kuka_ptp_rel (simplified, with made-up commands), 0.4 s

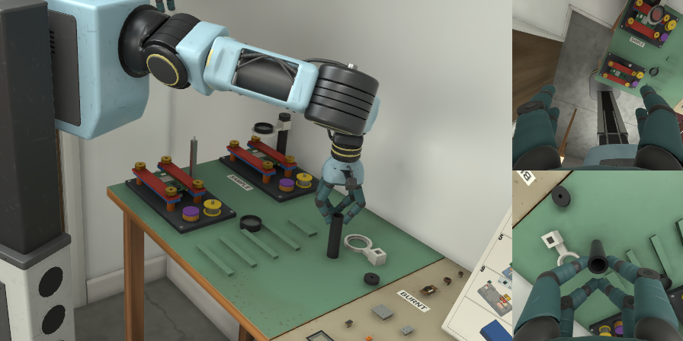R joints 25 88 -51 108 -100 66 77, 369 -436 94, 0 0 -100, -56 83 0, 18, tips 19 -17 130, 19 18 131, -19 5 130, -19 -5 130. L joints 128 36 -97 104 -57 97 -22, 397 106 438, 0 0 -100, 0 -100 0, 112, tips 19 66 131, 19 -66 131, -19 -66 131, -19 66 131. Torso joints 755. Base. Camera -737 -825 759, 79 42 -45, 50 -86 8

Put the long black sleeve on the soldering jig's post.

R: PTP_REL {A1 0.48, A2 0.78, A3 0.49, A4 0.79, A5 0.75, A6 0.78, A7 0.07}
R: GRIP(3.3)
R: SET_middle({middle_x 0.0, middle_y 1.0, middle_z 0.9})
R: SET_ring({ring_x 0.0, ring_y -0.6, ring_z 1.3})
